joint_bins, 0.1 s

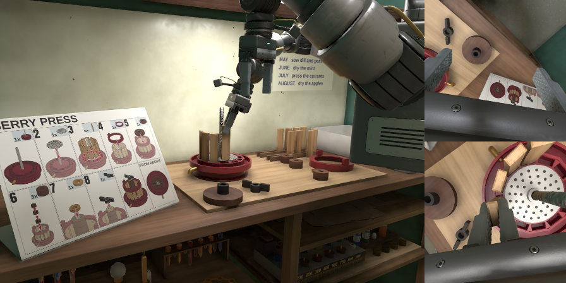R joints 111 20 -107 105 -59 1 -46, 564 -69 986, 27 25 -93, 68 -74 0, 11. L joints 133 24 -91 128 -76 41 -160, 363 135 1132, 0 0 -100, 0 100 0, 110. Torso joints 692. Base. Camera 14 876 1169, 53 -83 -20, -84 -54 2

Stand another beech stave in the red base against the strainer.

127 127 128 128 128 127 128 0 128 128 128 128 128 128 128 255 128 128 128 128
